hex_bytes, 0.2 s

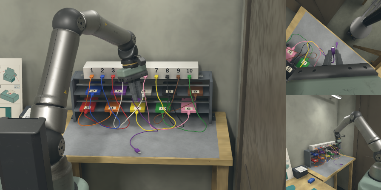R -46 748 1680, 16 97 -18, -77 1 -63, 11. Camera 978, -1 40 91, 100 3 0

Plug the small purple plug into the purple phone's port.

70D8106DC92E7FE329FFF
